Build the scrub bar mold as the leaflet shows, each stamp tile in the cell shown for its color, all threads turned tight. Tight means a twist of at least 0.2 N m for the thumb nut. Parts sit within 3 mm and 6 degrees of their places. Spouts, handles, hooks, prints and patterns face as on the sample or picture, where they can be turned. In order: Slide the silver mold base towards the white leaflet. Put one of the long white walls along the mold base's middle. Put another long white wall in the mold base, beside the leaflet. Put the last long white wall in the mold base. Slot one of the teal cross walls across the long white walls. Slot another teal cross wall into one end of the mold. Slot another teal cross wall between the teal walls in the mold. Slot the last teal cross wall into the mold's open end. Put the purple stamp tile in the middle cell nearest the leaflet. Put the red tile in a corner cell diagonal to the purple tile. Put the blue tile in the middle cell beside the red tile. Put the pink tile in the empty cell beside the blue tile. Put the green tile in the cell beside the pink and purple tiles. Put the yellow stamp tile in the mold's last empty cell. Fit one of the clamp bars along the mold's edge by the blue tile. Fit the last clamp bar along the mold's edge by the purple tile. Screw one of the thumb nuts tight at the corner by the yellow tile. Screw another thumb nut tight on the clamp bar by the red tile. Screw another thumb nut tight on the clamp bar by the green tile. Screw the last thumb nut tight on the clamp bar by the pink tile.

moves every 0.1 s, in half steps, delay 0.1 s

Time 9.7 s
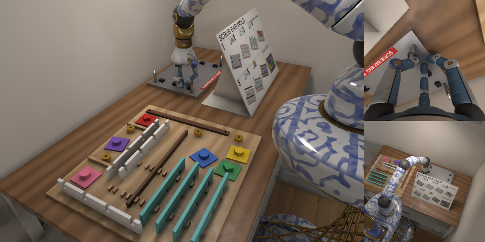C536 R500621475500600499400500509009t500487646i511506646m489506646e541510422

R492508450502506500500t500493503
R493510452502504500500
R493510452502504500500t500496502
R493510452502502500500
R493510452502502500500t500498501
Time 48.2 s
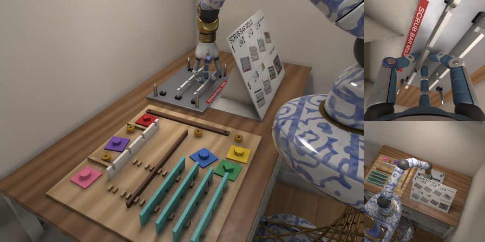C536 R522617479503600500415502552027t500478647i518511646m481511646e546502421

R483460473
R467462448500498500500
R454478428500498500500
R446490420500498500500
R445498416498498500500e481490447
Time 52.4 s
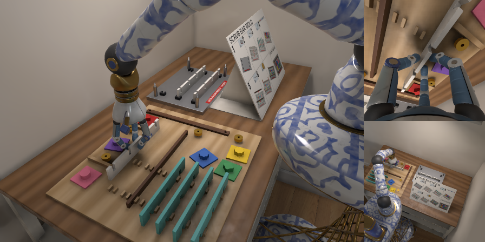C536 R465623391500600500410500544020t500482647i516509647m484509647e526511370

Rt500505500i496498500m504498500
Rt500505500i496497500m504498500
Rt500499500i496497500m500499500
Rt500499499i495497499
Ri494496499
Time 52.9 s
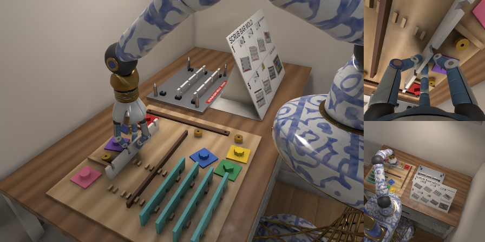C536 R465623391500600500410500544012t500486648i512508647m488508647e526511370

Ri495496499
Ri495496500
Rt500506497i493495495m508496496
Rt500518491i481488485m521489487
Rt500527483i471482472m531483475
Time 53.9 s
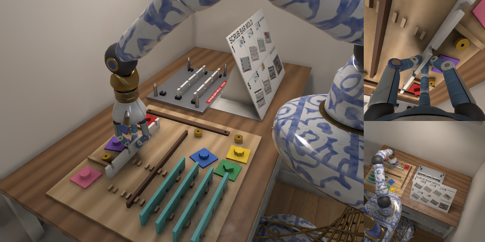C536 R465623391500600500410500544002t500487645i504505645m494505644e526511370

R500480500
R503462505
R509452531
R516450560
R523460583
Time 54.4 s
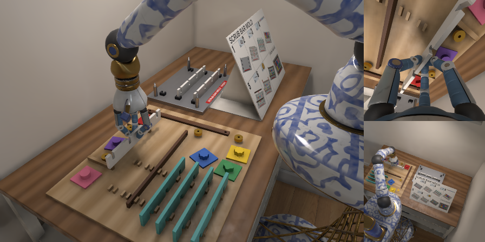C536 R466615395500600500410500544002t500487645i504505645m494505644e529506371

R526472593
R527482598
R528488600
R528492602
R528494600e502510553
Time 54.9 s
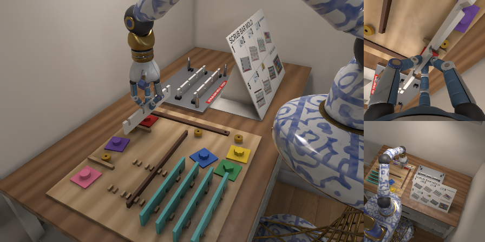C536 R473609422500600500410500544002t500487645i504505645m494505644e532501385

R528496600498500499500e502516553
R526498601
R526500601
R528500600
R528500600
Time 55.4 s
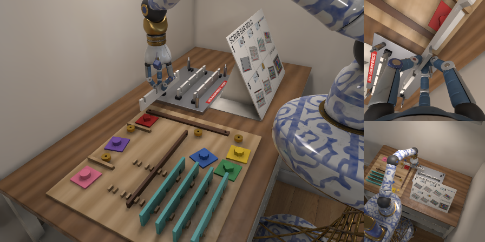C536 R481609450501600498410502544002t500487645i504505645m494505644e533506401

R528502600
R528504602
R528506600
R527510598
R524514593500498500500
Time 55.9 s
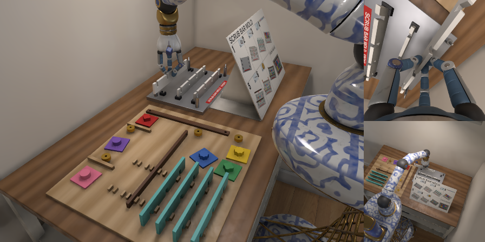C536 R488610478501600498410502544002t500487645i504505645m494505644e536516419

R520518577
R516522560
R509520539
R503518520
R501510506
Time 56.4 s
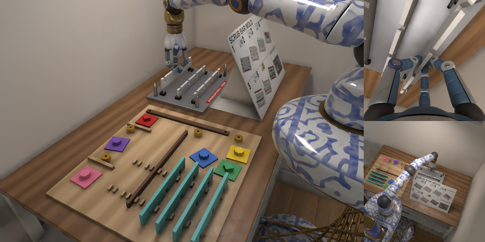C536 R493615495501600497410502544002t500487645i504505645m494505644e541534434

hold
hold
hold
hold
R500502500501500498500
R498506500505502497500
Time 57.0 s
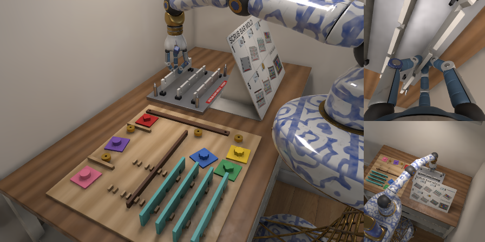C536 R493616495501600498410502544002t500487645i504505645m494505644e542535435

R498508500505502497500
R500508500503500497500
R500510500
R500510498
R500510498
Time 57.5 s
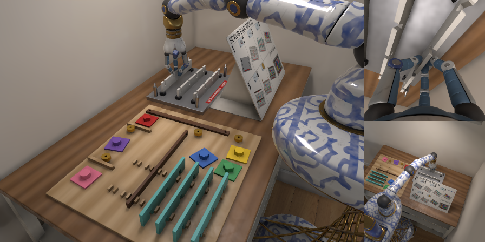C536 R493619496503600501410503544002t500487645i504505645m494505644e540536434

R500510498499500502500
R500510500497500503500
R502510501497500503500
R503512503496500501500
R500500500501500498500
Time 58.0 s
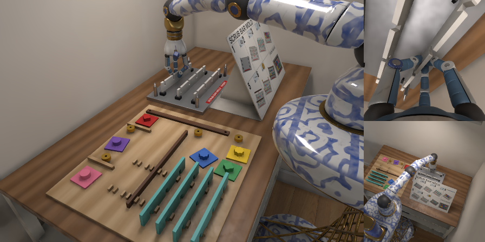C536 R492621495501600499410502544002t500487645i504505645m494505644e541538434

hold
hold
hold
hold
hold
R500500500502500500500
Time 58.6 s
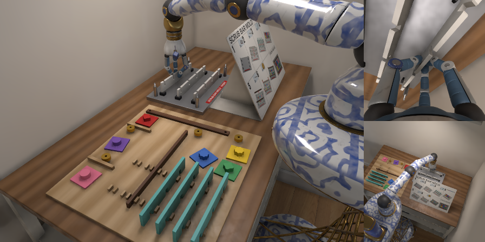C536 R492621495502600500410502544002t500487645i504505645m494505644e541538434

R502496500505500497500
R502490500507500496500
R501488498507500496500
R501486498509498496500
R502490500507498496500
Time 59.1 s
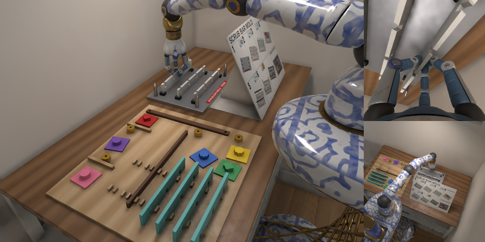C536 R493619495505600504410502544002t500487645i504505645m494505644e539534432

R500498500503500497500
R500508500
R498510499
R497508497
R500508498
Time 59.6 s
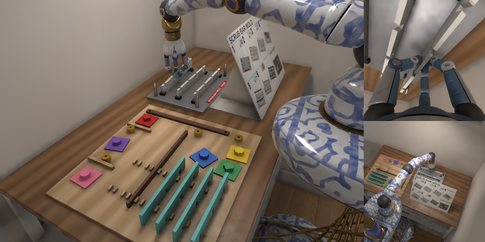C536 R493620495507599508410503544002t500487645i504505645m494505644e538533430

R500510500498500500500
R502510501497500503500
R503510503495500503500
hold
R500502502
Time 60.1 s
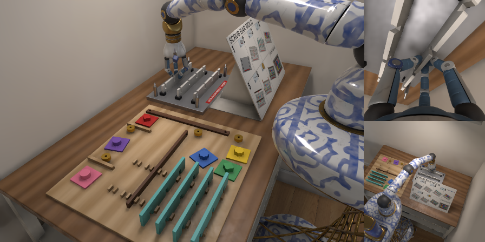C536 R493622495505600505410503544002t500487645i504505645m494505644e539535431

hold
hold
Rt500515492i482488486m517489488
Rt500501499i498499499m502499499
R500500500t500499500i501500500m499500500
R500498500t500499500i501501500m499501500
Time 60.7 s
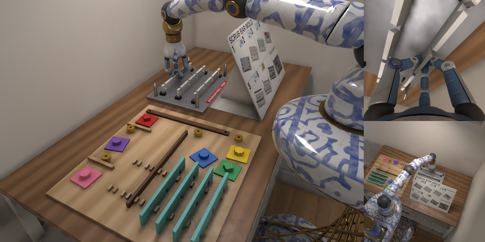C536 R493622495505600504410503544003t500486646i504505645m493505644e539536432

Rt500499499i501501499m499501499
R500498500t500498499i502501499m498501499
R500494500t500492500i510504500m493503501
R500492500t500491501i511504501m492504502
R500492500t500495501i511503501m492503502
